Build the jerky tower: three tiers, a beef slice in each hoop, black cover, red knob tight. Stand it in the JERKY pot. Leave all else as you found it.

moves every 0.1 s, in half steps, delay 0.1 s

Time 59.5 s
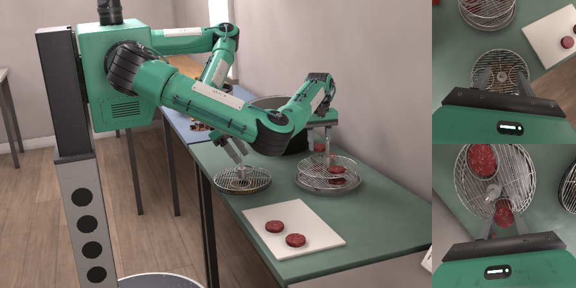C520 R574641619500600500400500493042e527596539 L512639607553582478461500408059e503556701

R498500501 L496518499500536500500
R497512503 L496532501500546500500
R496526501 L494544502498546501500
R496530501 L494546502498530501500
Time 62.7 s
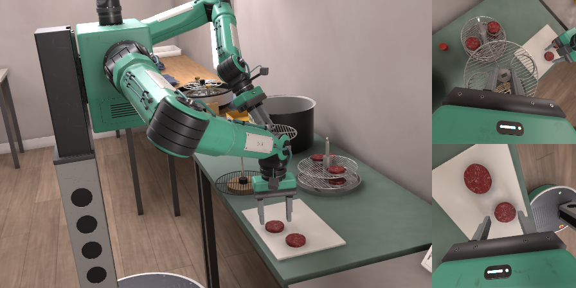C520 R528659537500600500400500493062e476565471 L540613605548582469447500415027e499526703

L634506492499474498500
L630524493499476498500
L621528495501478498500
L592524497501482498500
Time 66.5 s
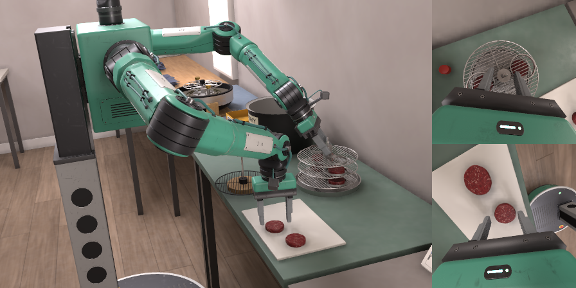C520 R528659537500600500400500493062e476565471 L580636602555582483470500404046e505554685

L495492503
L481480507
L464468511500500500514
L433466513
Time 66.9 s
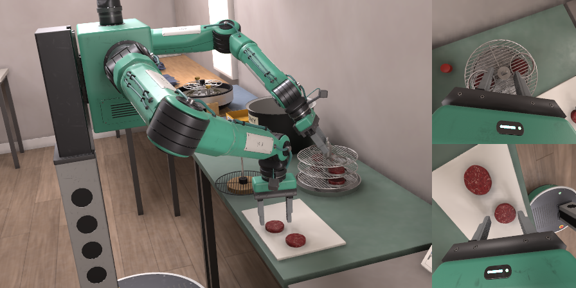C520 R528659537500600500400500493062e476565470 L578634603555582483470500404046e505552686

L405476514
L385496511
L378512509
L373522506
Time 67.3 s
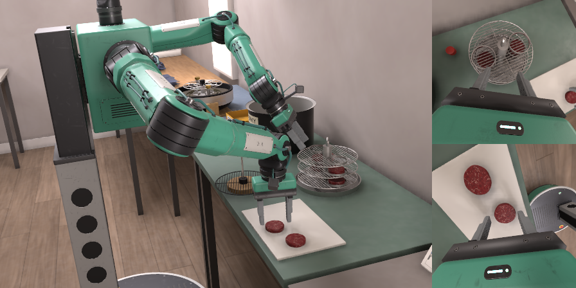C520 R528659537500600500400500493062e476565470 L554631605555582483470500405060e504545696

L375524506e500506506
L376528507
L378530507
L386536507
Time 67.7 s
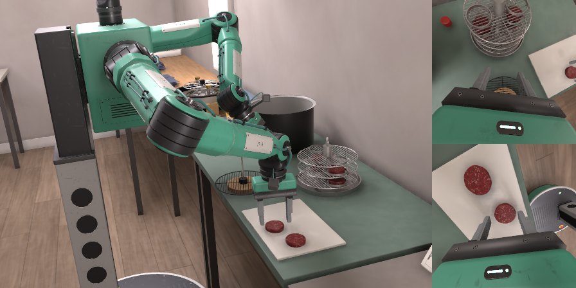C520 R528659537500600500400500493062e476565471 L532636606555582483470500404060e504546698

L398540506
L420536504502500499500
L449524503
L474512503
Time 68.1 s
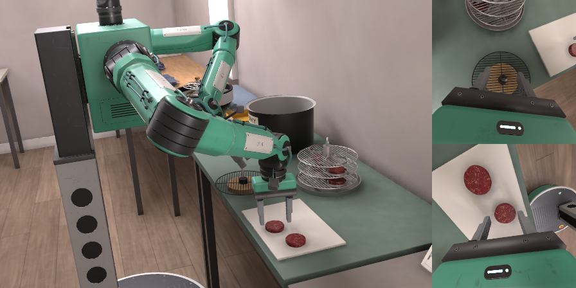C520 R528659537500600500400500493062e476565471 L512645607555582483471500404060e504555695

hold
hold
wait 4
L498500501
hold
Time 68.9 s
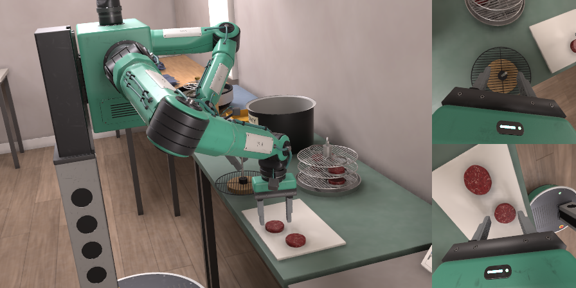C520 R528659537500600500400500493062e476565471 L511645607555582483471501404060e504555694

hold
hold
R496500501
R496504501
R496508501
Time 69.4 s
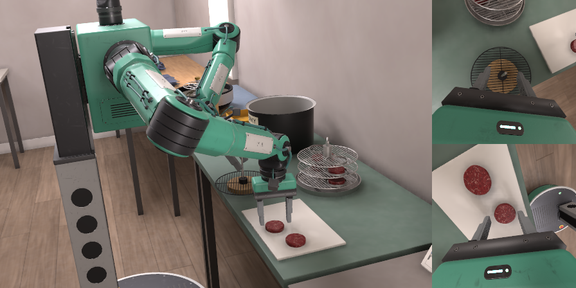C520 R528660537500600500400500493062e476565471 L511645607555582483471501404060e504555694

R498508501
R498508501
R496508501
R496508501
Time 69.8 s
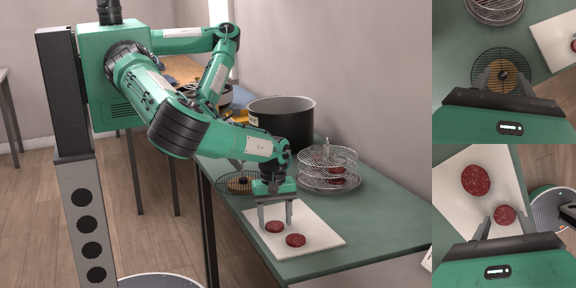C520 R528662537500600500400500493062e476566471 L511645607555582483471501404060e504555694

R496508501
R496508501
R496508501
R496508501
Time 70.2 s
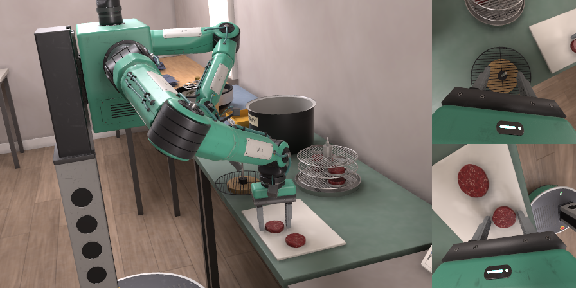C520 R527664537500600500400500493062e476567471 L511645607555582483471500404060e504555694

R498498501
hold
R499498502
hold
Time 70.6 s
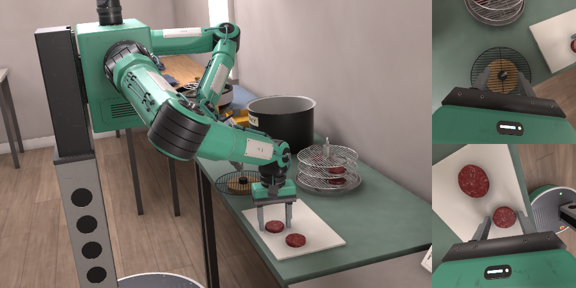C520 R527664536500600500400500493062e476567471 L511645607555582483470501404060e504555694

hold
hold
R498498501500500500478
hold
hold
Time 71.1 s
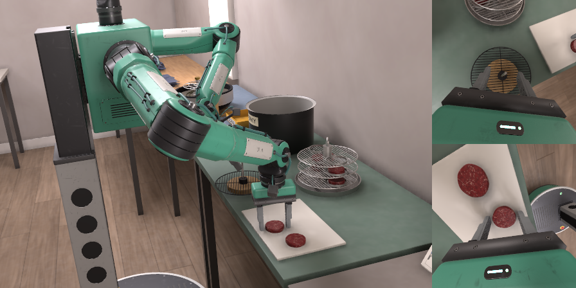C520 R527664537500600500400500493051e476567471 L511645607555582483471501404060e504555694

hold
R499490502
R499470504
R510448514
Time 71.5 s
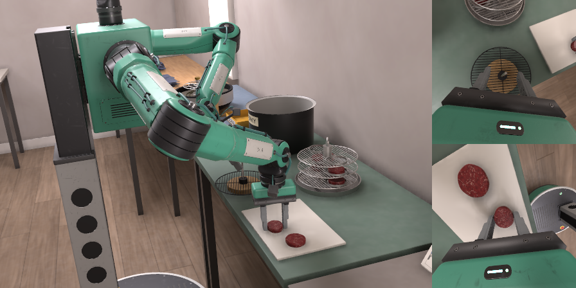C520 R527663537500600500400500493043e476566471 L511645607555582483471501404060e504555694

R537440538
R560440563
R574446580
R580448585
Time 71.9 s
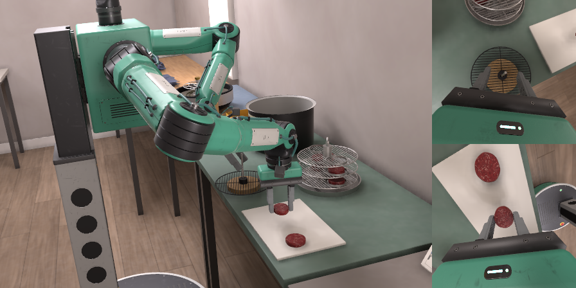C520 R537651546500600500400500493042e484574476 L511645607555582484471501404060e504555694

R580450585
R580448585
R580448585
R579450583e584526584
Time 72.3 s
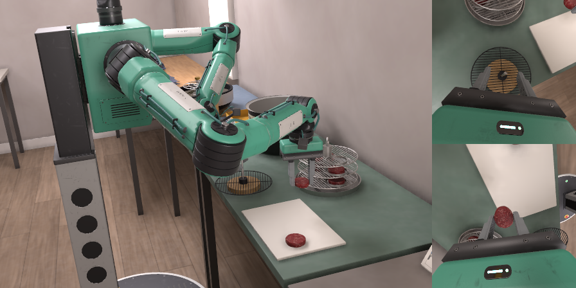C520 R554640564500600500400500493042e501586491 L511645607555582484471501404060e504555694

R582458584502500499500
R582466586
R577478583
R569488573
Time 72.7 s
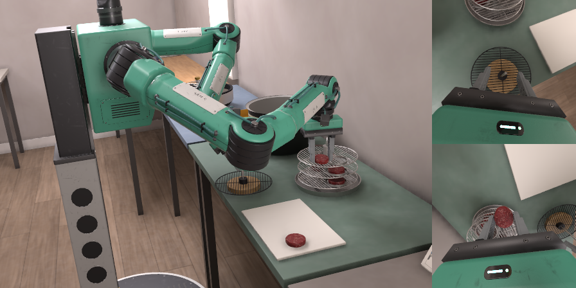C520 R572632582499600500400499492042e517589511 L511645607555582484471501404060e504555694

R551496555
R531498533
R514498513
hold
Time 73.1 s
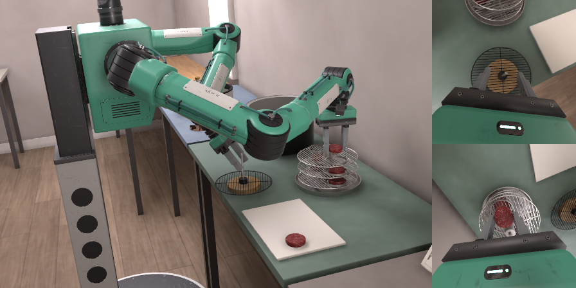C520 R582631592499600500400499492042e523590521 L511645607555582483471500404060e504555694

R498500501
hold
hold
hold
